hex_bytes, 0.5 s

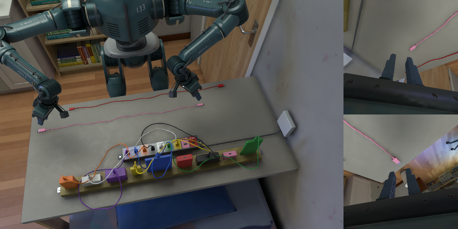R -542 946 571, -47 88 -10, -22 -22 -95, 23. L 107 922 677, 43 90 0, -57 27 78, 23. Base. Camera 1052, 0 85 53, 100 0 0

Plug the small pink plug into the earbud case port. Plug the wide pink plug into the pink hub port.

7687B2AC67C95D24C8CA2741971B4E80D550BCCCA2800800800
